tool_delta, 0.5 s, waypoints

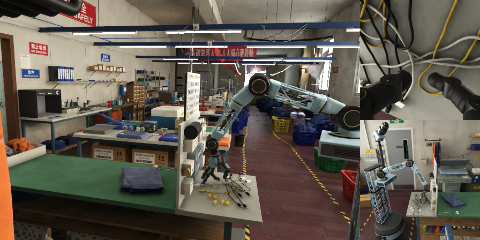R 300 647 1673, 29 93 21, -96 29 5, 22, tips 0 -24 176, 30 124 157, 0 21 178, -30 125 157. Base. Camera 702, 0 15 99, 100 -3 0

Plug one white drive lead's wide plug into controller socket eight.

R501502506500500499499t500500500i500500500m500500500r500500500
